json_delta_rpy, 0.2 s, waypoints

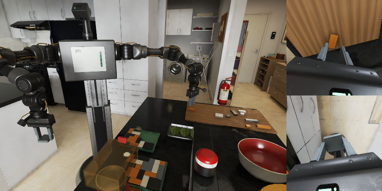R 520 -208 1013, 0 0 -100, -25 -97 0, 51. L 223 745 976, 0 0 -100, 52 -85 0, 38. Base. Camera 1272 142 1496, -91 18 -36, 20 98 0

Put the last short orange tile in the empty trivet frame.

{"right": {"position": {"x": 0.2, "y": -0.4, "z": 0.0}, "grip": 0.43}, "left": {"position": {"x": -2.8, "y": 6.5, "z": -1.7}, "rotation": {"roll": 0.3, "pitch": -0.2, "yaw": -0.2}}, "base": {"forward": 0.1, "left": 0.0, "turn_left": 0.0}}
